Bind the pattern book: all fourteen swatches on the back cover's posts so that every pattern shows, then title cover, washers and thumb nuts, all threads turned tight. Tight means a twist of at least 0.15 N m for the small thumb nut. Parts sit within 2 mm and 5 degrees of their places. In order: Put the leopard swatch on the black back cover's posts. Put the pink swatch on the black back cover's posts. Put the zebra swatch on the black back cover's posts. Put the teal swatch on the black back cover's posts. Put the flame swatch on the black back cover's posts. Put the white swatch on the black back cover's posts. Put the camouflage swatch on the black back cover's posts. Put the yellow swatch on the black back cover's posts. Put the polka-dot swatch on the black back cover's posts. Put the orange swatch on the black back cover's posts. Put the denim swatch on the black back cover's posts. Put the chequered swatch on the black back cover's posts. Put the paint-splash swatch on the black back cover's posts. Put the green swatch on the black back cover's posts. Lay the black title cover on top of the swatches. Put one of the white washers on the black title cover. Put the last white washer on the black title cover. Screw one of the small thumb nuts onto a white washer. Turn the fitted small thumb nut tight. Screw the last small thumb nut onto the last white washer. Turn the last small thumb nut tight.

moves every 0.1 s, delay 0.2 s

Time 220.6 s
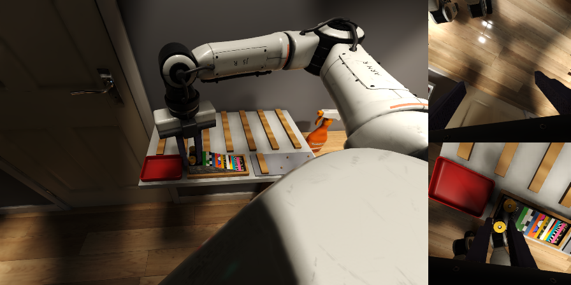C546 R485601326500600500586500551028e558531342 L399557254500600500424500435128e390502181 E460546

R500500500500450500500
R500501500500449500500e500500500
R500500500500449500500
R500499500500449500500
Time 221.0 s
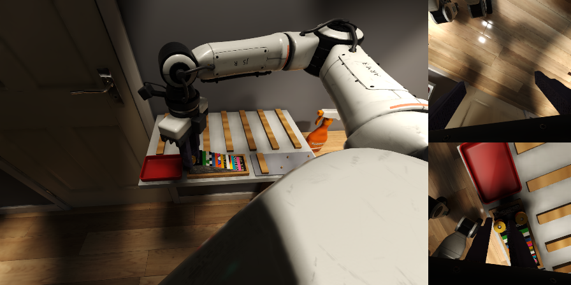C546 R485601326500600500525500597028e558532342 L399557254500600500424500435128e390502181 E460546

R500500500499449500500
R500500500500449500500
R500501500500450500500e500501500
R500500500500450500500
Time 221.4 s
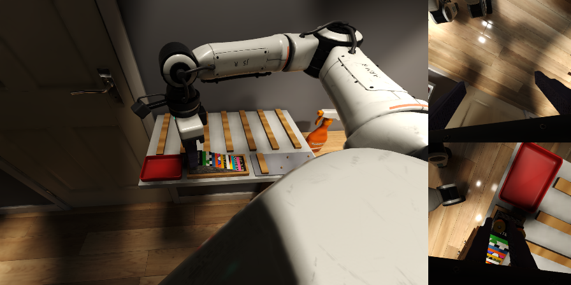C546 R485601326500600500449500586028e558533342 L399557254500600500424500435128e390502181 E460546

R500500500500449500500
R500500500500449500500
R500500500500449500500e500500500
R500500500500449500500
